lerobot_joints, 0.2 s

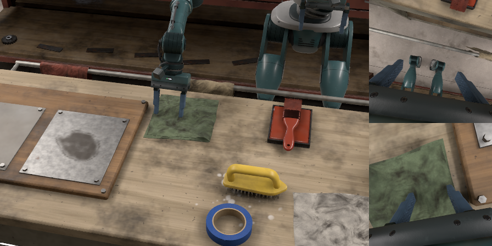R joints 86 39 -86 46 83 -65 8, 685 -397 877, 40 -1 -91, 0 -100 1, 67. L joints 113 18 -86 92 -68 99 -104, 416 25 1058, 0 0 -100, 0 -100 0, 110. Torso joints 316. Camera 1872 -55 1902, -73 -18 -66, -22 98 -2
{"right_j1.pos": 85.9, "right_j2.pos": 39.4, "right_j3.pos": -86.3, "right_j4.pos": 46.2, "right_j5.pos": 83.3, "right_j6.pos": -65.1, "right_j7.pos": 7.8, "right_grip.pos": 61, "left_j1.pos": 112.6, "left_j2.pos": 18.1, "left_j3.pos": -86.5, "left_j4.pos": 91.6, "left_j5.pos": -67.9, "left_j6.pos": 99.5, "left_j7.pos": -103.8, "left_grip.pos": 100, "t1.pos": 316.3}

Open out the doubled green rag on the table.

{"right_j1.pos": 85.4, "right_j2.pos": 39.3, "right_j3.pos": -85.8, "right_j4.pos": 43.7, "right_j5.pos": 83.9, "right_j6.pos": -65.0, "right_j7.pos": 5.2, "right_grip.pos": 61, "left_j1.pos": 112.6, "left_j2.pos": 17.9, "left_j3.pos": -86.5, "left_j4.pos": 91.4, "left_j5.pos": -68.0, "left_j6.pos": 99.5, "left_j7.pos": -103.9, "left_grip.pos": 100, "t1.pos": 316.0}
